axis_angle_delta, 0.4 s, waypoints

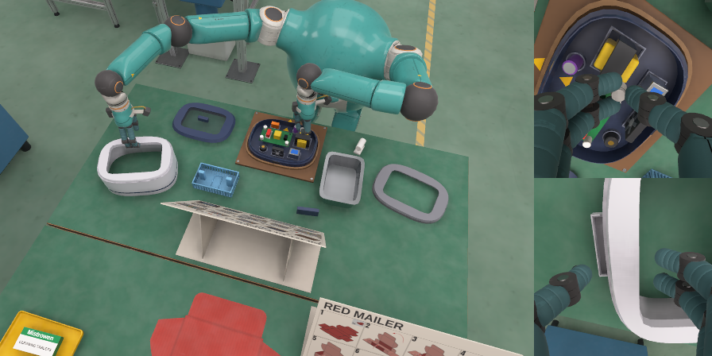R 619 -479 115, -1 0 -100, 87 49 -1, 51, tips 0 -35 146, 12 34 147, -12 34 147. L 354 9 112, -1 0 -100, 79 61 0, 2, tips 0 10 145, 12 -9 146, -12 -9 147. Base. Camera 1123 233 1100, -47 -22 -86, -42 91 0

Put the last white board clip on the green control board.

right position: 0.0 0.0 0.0; gripper: 5.1; thumb: 0.0 0.0 0.0; index: 0.0 0.0 0.0; middle: 0.0 0.0 0.0
left position: -1.7 -4.8 -3.7; rotation: -0.07 -0.04 1.00 1.4; gripper: 0.0; thumb: 0.0 -0.3 -0.1; index: 0.0 0.3 -0.1; middle: 0.0 0.3 -0.1
base: 0.0 0.0 0.0
